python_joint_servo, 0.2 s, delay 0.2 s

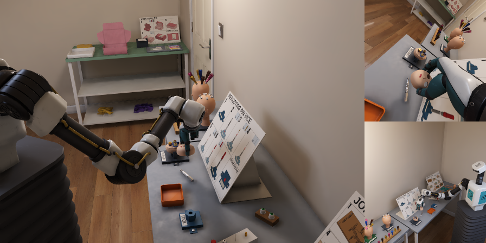R joints 25 28 87 48 -82 -35, 533 -349 120, -1 -1 -100, 82 58 -1, 49, tips 16 14 125, 25 78 125, 7 77 125, -10 43 56, -22 41 51. Torso joints 414. Base. Camera -492 -878 778, 80 42 -42, 45 -89 -4
arm.servo_j([0.431, 0.489, 1.516, 0.839, -1.423, -0.603])
arm.gripper.move(0.049)
arm.move_thumb(0.016, 0.014, 0.125)
arm.move_index(0.025, 0.078, 0.125)
arm.move_middle(0.007, 0.077, 0.125)
arm.move_ring(-0.010, 0.043, 0.056)
arm.move_little(-0.022, 0.041, 0.051)
torso.move(0.414)
base.move(0.000, 0.000, 0.000)

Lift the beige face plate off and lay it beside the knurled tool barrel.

arm.servo_j([0.242, 0.748, 1.614, 1.084, -1.306, -0.580])
arm.gripper.move(0.033)
arm.move_thumb(0.024, 0.076, 0.092)
arm.move_index(0.021, 0.046, 0.115)
arm.move_middle(0.005, 0.045, 0.111)
arm.move_ring(-0.011, 0.043, 0.056)
arm.move_little(-0.021, 0.041, 0.051)
